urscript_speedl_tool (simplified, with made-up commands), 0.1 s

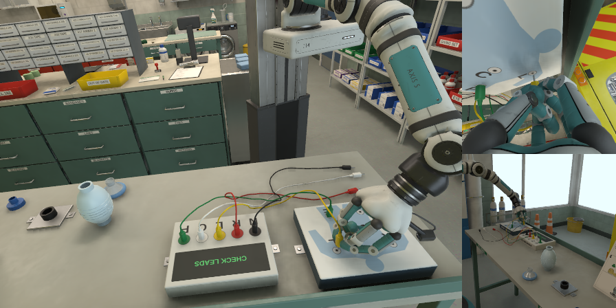R 191 467 344, -63 77 -7, -72 -62 -31, 23, tips 0 32 90, 5 2 139, -3 -11 125, 8 -14 107, -18 -6 145. Base. Camera 1381, -5 54 84, 100 10 0

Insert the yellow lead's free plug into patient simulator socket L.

speedl(in_tool([0.005, -0.022, 0.027, 0.00, 0.00, 0.00]), a=5)
rq_move(208)
set_thumb([0.000, 0.000, 0.000])
set_index([0.000, 0.000, 0.000])
set_middle([0.000, 0.000, 0.000])
set_ring([0.000, 0.000, 0.000])
set_little([0.000, 0.000, 0.000])
set_base([0.000, 0.000, 0.00])
